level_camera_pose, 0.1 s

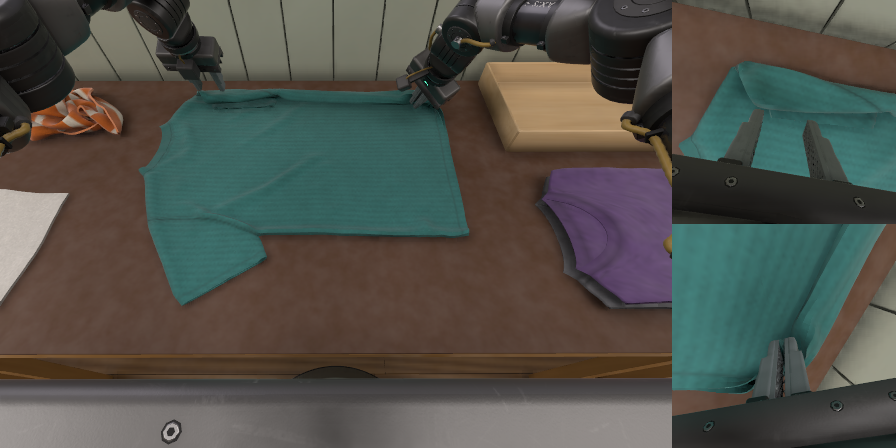R 197 478 664, -10 88 46, -60 -42 68, 4. L -289 428 655, 0 93 38, 100 2 -4, 42. Base. Head 0 57. Camera 505, 0 84 54, 100 0 0
R549620416490588546440458568004 L428607414500593538600502496042 B500500500 E500500

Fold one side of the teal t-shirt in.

R549620416490588546440458568000 L428607413499593537600500501042
